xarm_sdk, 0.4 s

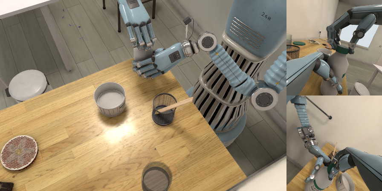R 492 -188 176, 0 0 -100, 25 97 0, 35, tips 16 64 128, 25 115 127, 6 117 128, -11 110 123, -28 113 106. L 490 -186 73, 7 -81 -58, -100 -9 0, 73, tips 16 -41 128, 25 -129 128, 6 -132 127, -11 -129 122, -27 -128 106. Camera 892 274 806, -34 -39 -86, -76 65 1
right.set_servo_cartesian([491.9, -187.7, 176.5, 179.9, -0.1, 165.4])
right.set_gripper_position(278)
right.move_thumb(16.5, 64.4, 127.6)
right.move_index(25.4, 115.5, 127.4)
right.move_middle(6.2, 116.9, 127.6)
right.move_ring(-11.3, 110.4, 122.5)
right.move_little(-28.1, 113.4, 106.1)
left.set_servo_cartesian([489.8, -186.0, 72.7, -179.9, -54.3, -85.2])
left.set_gripper_position(571)
left.move_thumb(16.4, -41.2, 128.3)
left.move_index(24.8, -128.8, 127.7)
left.move_middle(6.4, -131.7, 127.4)
left.move_ring(-11.4, -129.2, 122.2)
left.move_little(-27.5, -128.1, 106.2)

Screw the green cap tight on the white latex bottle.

right.set_servo_cartesian([490.8, -188.3, 175.3, 180.3, 0.1, 138.2])
right.set_gripper_position(160)
right.move_thumb(17.4, 86.4, 122.6)
right.move_index(23.4, 96.7, 124.4)
right.move_middle(6.2, 102.7, 124.7)
right.move_ring(-11.3, 106.4, 122.5)
right.move_little(-28.0, 109.3, 106.1)
left.set_servo_cartesian([489.5, -186.2, 72.3, -180.1, -54.3, -84.9])
left.set_gripper_position(452)
left.move_thumb(16.5, -56.3, 129.0)
left.move_index(23.7, -114.2, 127.4)
left.move_middle(6.4, -122.9, 126.9)
left.move_ring(-11.3, -125.8, 122.2)
left.move_little(-27.4, -128.3, 106.3)
